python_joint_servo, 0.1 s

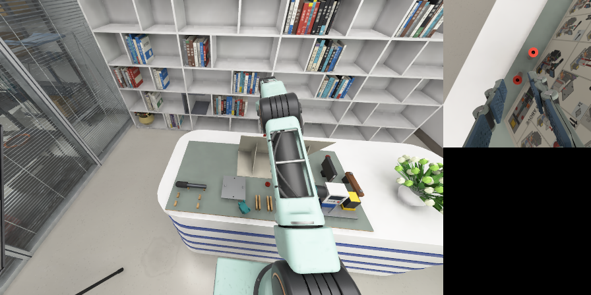R joints -8 65 -17 46 5 60 46, 759 -27 188, 17 -18 -97, -72 -70 1, 39. Torso joints 384. Base. Camera 1 144 787, 69 7 -72, 11 -99 0
arm.servo_j([-0.146, 1.142, -0.292, 0.795, 0.083, 1.053, 0.809])
arm.gripper.move(0.039)
torso.move(0.384)
base.move(0.000, 0.000, 0.000)

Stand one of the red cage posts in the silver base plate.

arm.servo_j([-0.148, 1.149, -0.291, 0.813, 0.081, 1.021, 0.801])
